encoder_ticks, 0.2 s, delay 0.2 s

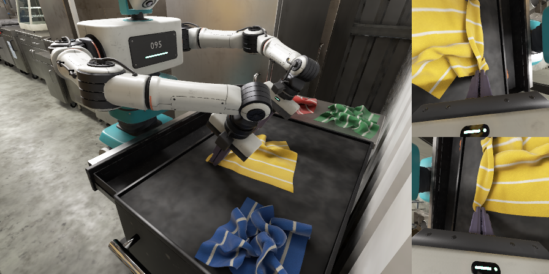R joints 91 18 -97 55 -60 101 -49, 482 -108 981, -46 17 -87, 88 0 -47, 2. L joints 93 17 -101 56 -58 99 -50, 483 105 980, -45 -17 -87, -89 0 46, 3. Torso joints 402. Base. Camera 780 -538 1382, -52 67 -53, 79 61 0
3085,2252,944,2679,1363,3195,1493,2,3104,2245,904,2680,1393,3174,1481,3,402,0,0,2048

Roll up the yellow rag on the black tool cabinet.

3085,2251,944,2677,1363,3196,1492,0,3112,2252,905,2692,1380,3157,1483,21,402,0,0,2048
